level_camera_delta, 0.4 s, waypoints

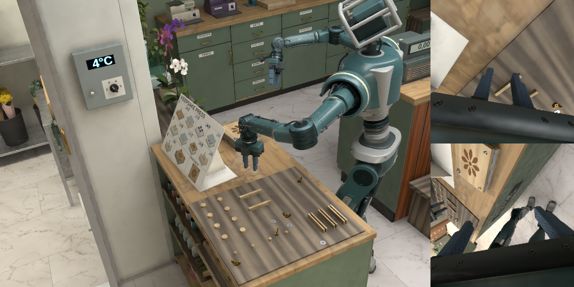R 216 964 2029, -18 82 -55, 30 57 76, 110. L 56 1071 1478, 1 100 -3, 84 -2 -54, 32. Base. Camera 2034, -5 54 84, 100 9 0

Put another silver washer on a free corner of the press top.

R500500500500500500500 L538517358502498500500 B500500500
